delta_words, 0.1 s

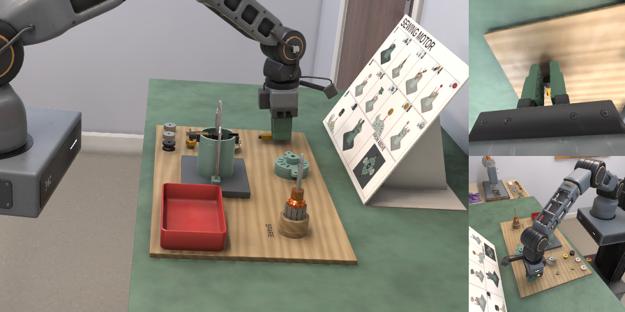R 147 578 1518, 9 100 0, 7 0 -100, 12. Base. Camera 1409, 3 39 92, 100 -8 0

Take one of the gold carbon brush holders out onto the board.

R down 6 near 1 close 12 B500500500
